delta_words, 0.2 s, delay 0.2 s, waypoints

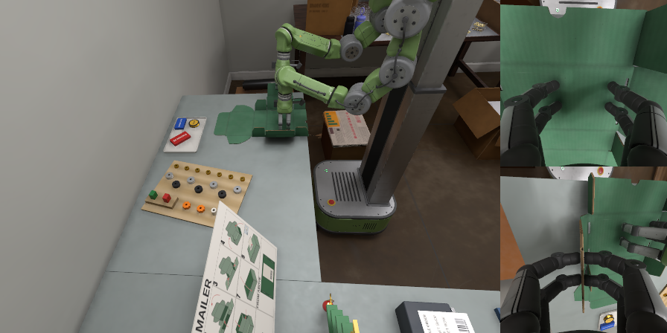R 93 751 1215, -11 97 -21, -6 -22 -97, 0, tips 19 -9 128, 18 5 128, -18 5 128, -18 -10 130. L 97 834 1041, -1 100 0, -7 0 -100, 71, tips 19 43 146, 18 -44 146, -18 -43 146, -18 43 146. Base. Camera 852, -6 73 68, 100 8 0

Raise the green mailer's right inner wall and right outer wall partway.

R down 5 near 1 tipnear 1 open 2t500498500i500502500m500502500r500498500 L right 2 down 11 near 2 tipright 1 close 2t500500500i500504501m500500500r500492501 B500500500
